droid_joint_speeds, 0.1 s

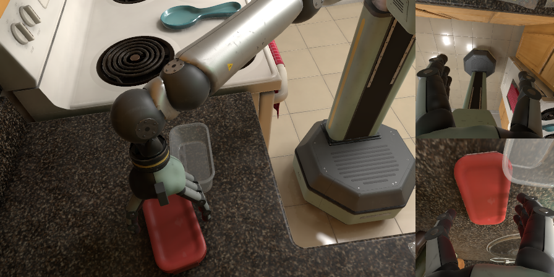R joints -60 130 -10 28 -17 73 10, 541 -793 61, 20 0 -98, -21 98 -5, 114, tips 0 -66 146, 23 65 147, 0 65 147, -23 65 147. L joints 144 -2 -116 83 -70 57 -97, 484 -51 201, 0 0 -100, 0 -100 0, 126, tips 0 76 145, 23 -74 147, 0 -74 147, -23 -74 147. Torso joints 633. Camera 812 -701 615, -62 0 -78, 11 99 -9

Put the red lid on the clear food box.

[-0.05, -0.05, 0.09, 0.17, -0.02, -0.22, -0.03, 0.14, 0.000, 0.000, 0.000, 0.000, -0.017, -0.004, 0.000, -0.018, -0.003, 0.000, -0.018, -0.003, 0.00, 0.01, 0.00, 0.01, 0.00, 0.00, 0.00, 0.00, 0.000, 0.000, 0.000, 0.000, 0.000, 0.000, 0.000, 0.000, 0.000, 0.000, 0.000, 0.000, 0.001]
